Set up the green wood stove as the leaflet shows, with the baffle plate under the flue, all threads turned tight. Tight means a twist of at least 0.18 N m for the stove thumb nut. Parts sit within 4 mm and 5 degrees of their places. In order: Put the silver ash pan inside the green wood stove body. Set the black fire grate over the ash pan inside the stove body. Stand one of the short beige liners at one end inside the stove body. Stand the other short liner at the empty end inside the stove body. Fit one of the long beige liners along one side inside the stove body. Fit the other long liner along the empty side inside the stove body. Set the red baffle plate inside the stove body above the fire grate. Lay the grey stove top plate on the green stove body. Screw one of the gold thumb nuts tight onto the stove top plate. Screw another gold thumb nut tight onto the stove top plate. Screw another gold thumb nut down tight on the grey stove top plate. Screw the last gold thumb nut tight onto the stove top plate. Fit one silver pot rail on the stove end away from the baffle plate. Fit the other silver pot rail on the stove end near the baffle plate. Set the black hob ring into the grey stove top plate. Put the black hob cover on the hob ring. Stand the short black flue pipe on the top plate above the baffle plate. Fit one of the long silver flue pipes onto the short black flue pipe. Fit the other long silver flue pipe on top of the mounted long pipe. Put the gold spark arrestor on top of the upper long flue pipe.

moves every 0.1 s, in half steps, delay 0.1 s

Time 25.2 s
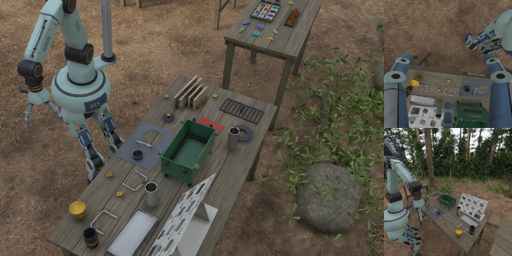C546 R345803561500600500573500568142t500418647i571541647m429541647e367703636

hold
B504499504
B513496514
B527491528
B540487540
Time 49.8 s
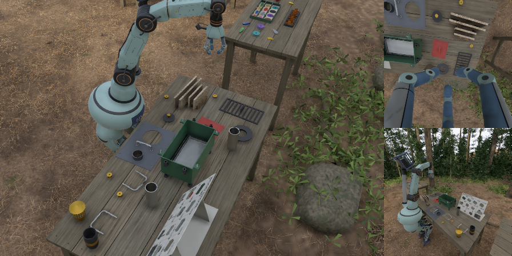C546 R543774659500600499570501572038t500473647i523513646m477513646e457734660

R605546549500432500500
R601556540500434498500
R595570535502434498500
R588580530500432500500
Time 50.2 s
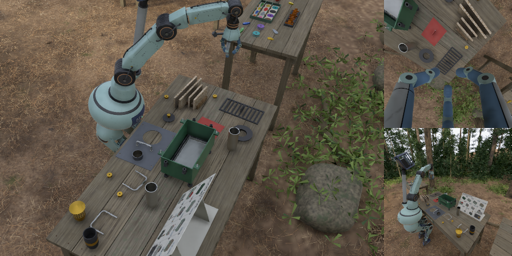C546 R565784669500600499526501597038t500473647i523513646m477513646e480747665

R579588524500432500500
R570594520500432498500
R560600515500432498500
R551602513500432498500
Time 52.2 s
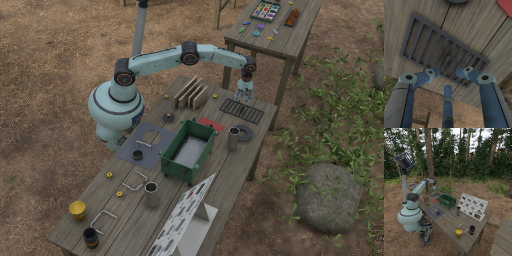C546 R595871677500600500412500547038t500473647i523513646m477513646e511788670

R504532487
R505546485
R504552490
R501546496
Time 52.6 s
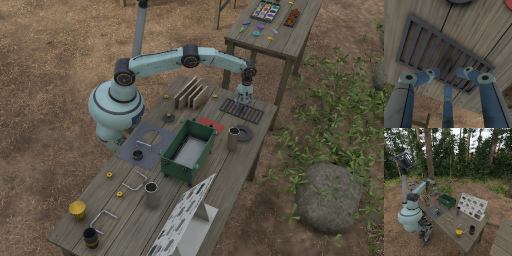C546 R595878675500600500412500547038t500473647i523513646m477513646e512792669

R500538498
R500524500
R500516500
hold
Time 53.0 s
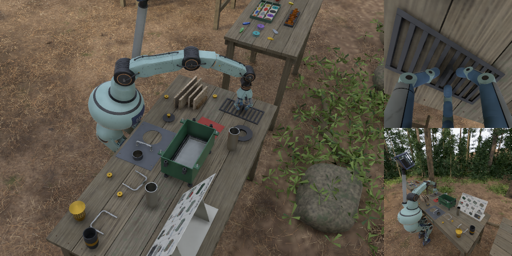C546 R596885674500600500412500547038t500473647i523513646m477513646e513796669

hold
hold
Rt500505500i496498500m504498500
hold
Rt500506500i496498500
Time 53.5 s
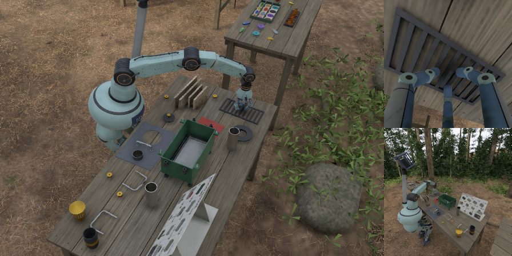C546 R596886674500600500412500547037t500474647i522513646m477513646e513796669

Rt500506500i496497500m504498500
Rt500505500i496497500m504498500
Rt500505500i496497500m504498500
Rt500505500i496498500m504498500
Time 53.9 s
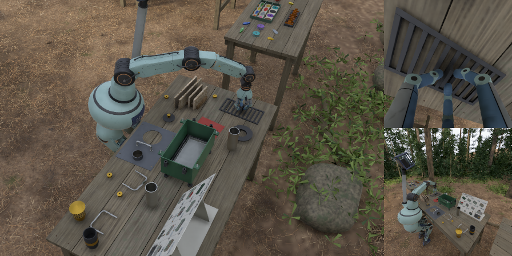C546 R596886674500600500412500547024t500481647i518510647m482511646e513796669

Rt500505500i496498500m504498500
Rt500505500i496498500m504498500
Rt500500499i496497500m504498500
Rt500500499i496497500m504497500
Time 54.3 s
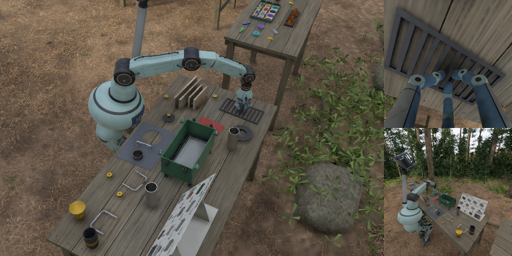C546 R596886674500600500412500547015t500486647i513508647m486508647e513796669

Ri495497500m504497500
Ri495497500m504497500
Ri494496500m500500499
Ri494496499m499500499
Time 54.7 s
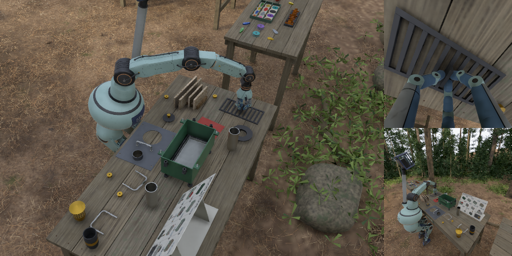C546 R596886674500600500412500547010t500485647i510506648m490507647e513796669

Rt500507497i491494494m509494495
Rt500518491i479486483m523486485
Rt500527482i469480469m533480472
R500492500t500529480i469479467m531480470
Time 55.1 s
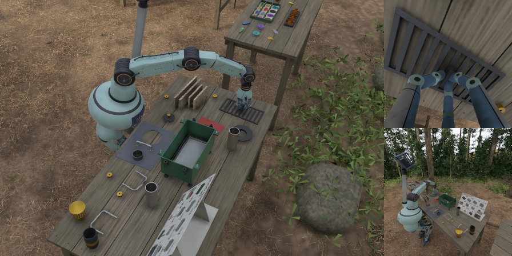C546 R595886674500600500412500547004t500486646i505505646m493505645e513796669

R500480500m531481470
R500454498500504498500t500528481i469480468
R498426498500510498500
R495396493500518500500
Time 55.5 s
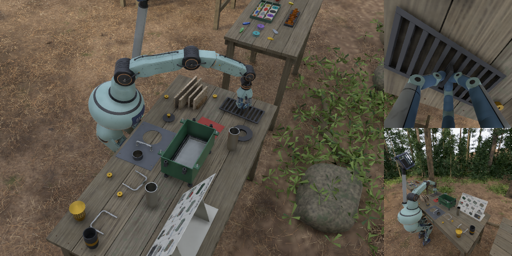C546 R596880674500600500413500549002t500487646i504505646m494505645e512791669

R488384488500528500500
R480382474500534500500
R470386460500536500500
R459396446500536502500
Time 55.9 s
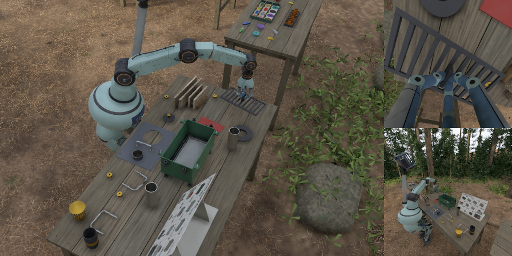C546 R593860671501600500423501564002t500487646i504505646m494505645e508781667

R448410436500536502500
R440422425500538500500
R435438418500538500500
R432452411500536500500
